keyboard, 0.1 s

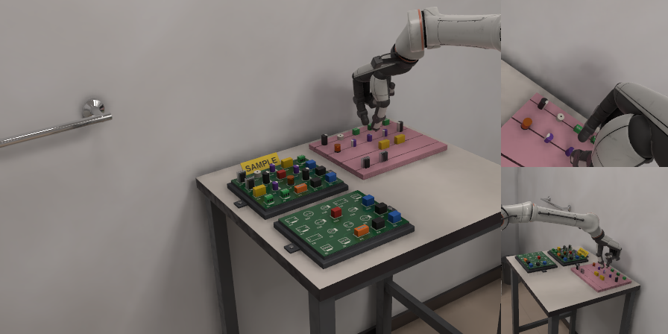R 254 584 1404, -3 100 4, -48 -5 87, 4, tips 21 48 177, 22 85 178, 9 62 106, -14 57 94, -30 56 84. Base. Camera 654, -4 44 90, 100 8 0

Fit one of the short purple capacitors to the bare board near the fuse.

> f8 x1
